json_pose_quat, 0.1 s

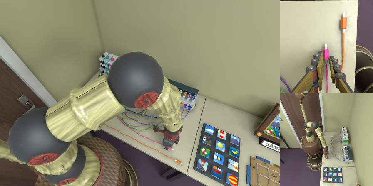R 354 -317 855, 0 -9 -100, -100 -2 1, 13. Base. Camera 60 -253 1708, 54 25 -80, 44 -90 2
{"arm": {"position": [0.354, -0.317, 0.855], "rotation": [0.035, 0.715, -0.697, 0.031], "gripper": 0.013}, "base": [0.000, 0.000, 0.000]}

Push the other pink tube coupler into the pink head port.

{"arm": {"position": [0.371, -0.311, 0.881], "rotation": [0.033, 0.759, -0.649, 0.033], "gripper": 0.000}}
